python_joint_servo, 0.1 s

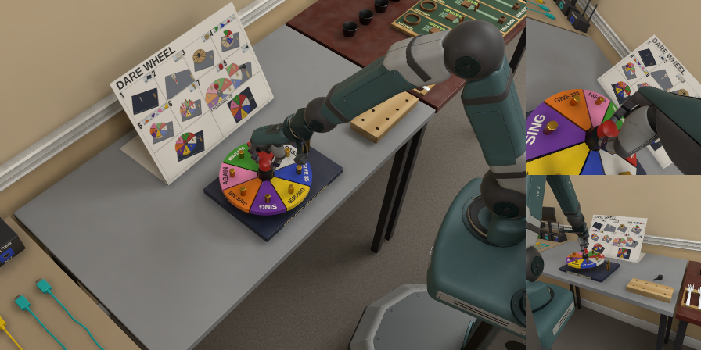R joints -4 21 121 -2 0, 586 51 115, 6 0 -100, 100 7 6, 14, tips 15 27 124, 15 67 125, 6 45 63. Torso joints 566. Base. Camera 158 861 1224, 29 -55 -78, -88 -47 -1
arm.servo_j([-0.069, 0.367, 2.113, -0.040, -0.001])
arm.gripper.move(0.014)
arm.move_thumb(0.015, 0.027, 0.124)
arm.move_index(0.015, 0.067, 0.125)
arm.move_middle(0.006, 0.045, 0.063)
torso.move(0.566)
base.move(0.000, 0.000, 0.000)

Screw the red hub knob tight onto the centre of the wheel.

arm.servo_j([-0.069, 0.372, 2.116, -0.048, -0.001])
arm.gripper.move(0.000)
arm.move_thumb(0.015, 0.047, 0.118)
arm.move_index(0.018, 0.047, 0.119)
